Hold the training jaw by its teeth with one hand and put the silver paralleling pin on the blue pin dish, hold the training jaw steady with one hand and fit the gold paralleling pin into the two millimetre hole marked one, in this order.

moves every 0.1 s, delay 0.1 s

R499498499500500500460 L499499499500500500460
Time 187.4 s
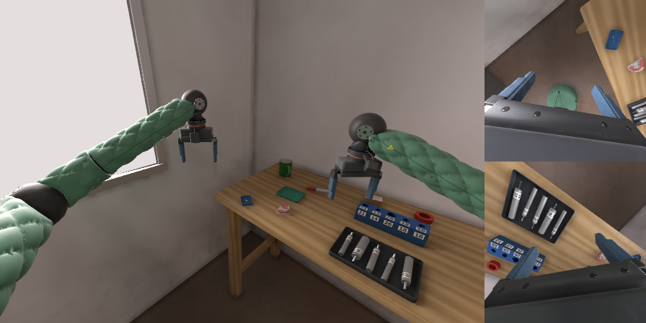C523 R586586381500600500400500499110e671583304 L460573425500600500600500501110e376570346

R496501505498501501460e495497508 L505502499501503499460e505499503
R491506514494503502460e492489514 L515507500503507497460e502495502
R486512525488506504460e486482524 L527514502505511495460e504490501
R480518537484508507460e478475533 L539521504507516493460e507495504
R477522544481509507467e471473540 L547526505509520492460e516512507
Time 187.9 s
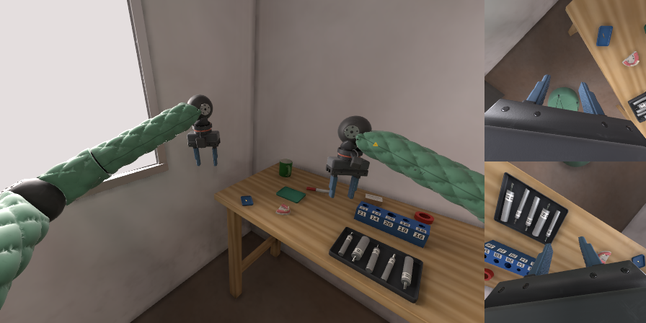C523 R582591390495599487400495505041e668578310 L469578426505600505599496488046e375567346

R475524549478511507500e461471547 L554529504511522491478e521525509
R474525551477511507500e452471551 L555530504512523492500e523528509
R474524550477510506500e443474552 L554529504513522493500e524530508
R474523548478509504500e434483554 L554527503514521493500e528535508
R476521545479509503500e426496552 L550526503514520494500e526533506
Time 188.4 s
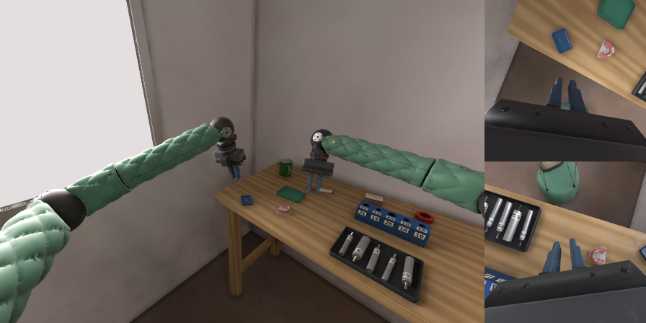C523 R568605417477583449404491528018e648561332 L498595429524595519585490448013e384576349

R481517535483507503500e433509542 L540521502511516495500e523526505
R487510520490503502500 L526512501508510497500
R493506509495501500500 L516506499505506498500
R494505506496501500500e468508515 L512504499504505499500
R493505507496502500500e465501517 L511504500504504499500e509507502
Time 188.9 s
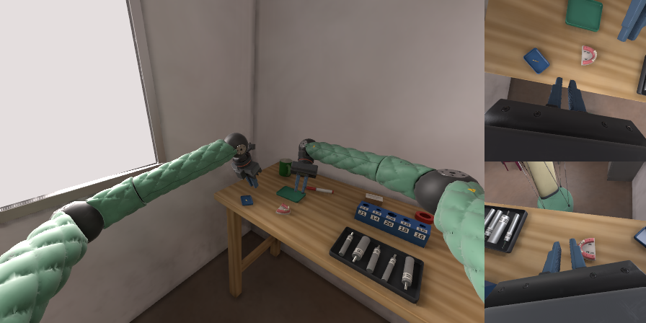C523 R562613431470568433407496537018e624562348 L514604430534590527571495429013e392586350

R493505508496502500500e462494517 L511505501504504499500e510508502
R493505508495501500500e458491518 L511506500504505499500e509507502
R493505507495501501500e452489519 L512506500504505499500e511509502
R493505507496501501500e446488520 L512506500504504499500
R494507504497501500500e452498516 L521511501507507498500
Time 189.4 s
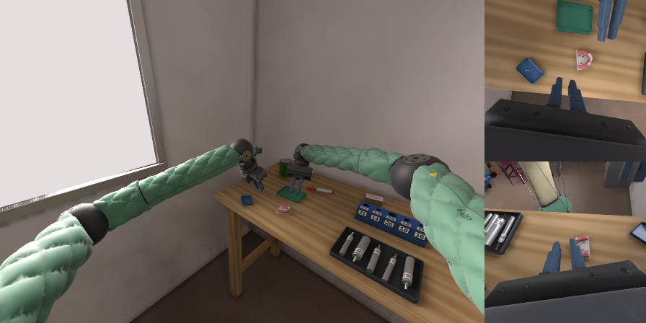C523 R558617436467560428409498540018e610554354 L521608431538587531564499423013e395589351

R492515498497501499500e465517512 L537520504511512498500
R493519494497501499500e476525508 L542526506511512498500
R496514494e484523505 L533524509507507499500
R498504496e486519505 L521519508503503499500
R499500496e485515505 L513512506502501499500
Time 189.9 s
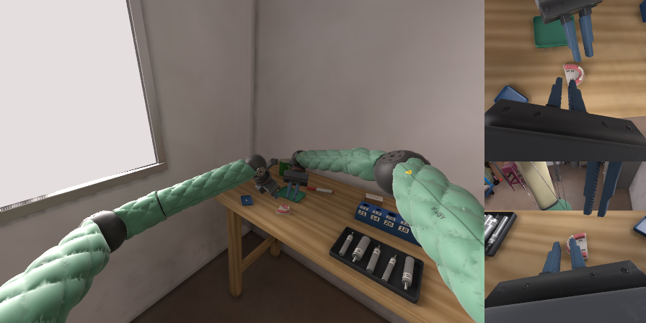C523 R555624435466557425409500542018e601553357 L539620435545582536551509415013e405596352

Re484514505 L506506503
R498497498
hold
hold
hold
